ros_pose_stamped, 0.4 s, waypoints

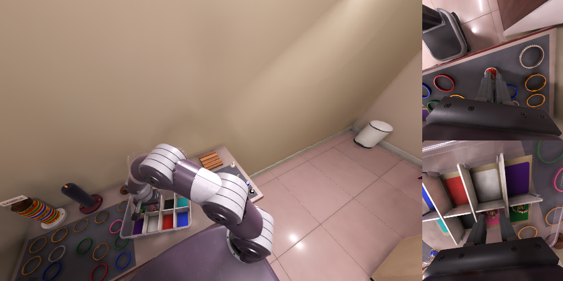R 380 101 905, 0 0 -100, 30 95 0, 30. L 242 489 905, 0 0 -100, 47 88 -1, 11. Base. Camera 16 -32 1615, 64 -32 -70, -44 -90 0
right_pose: {position: {x: 0.3801, y: 0.1009, z: 0.9046}, orientation: {x: 0.151, y: 0.988, z: 0.001, w: 0.001}}
right_gripper: {position: 0.0304}
left_pose: {position: {x: 0.2415, y: 0.4894, z: 0.9048}, orientation: {x: -0.243, y: -0.970, z: 0.003, w: 0.001}}
left_gripper: {position: 0.0109}
base: {forward: 0.0000, left: 0.0000, turn_left: 0.000}

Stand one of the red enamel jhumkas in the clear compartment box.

right_pose: {position: {x: 0.3716, y: 0.0678, z: 0.9631}, orientation: {x: 0.190, y: 0.982, z: 0.001, w: 0.002}}
left_pose: {position: {x: 0.2567, y: 0.4270, z: 0.9702}, orientation: {x: -0.331, y: -0.943, z: 0.004, w: 0.002}}
left_gripper: {position: 0.0004}
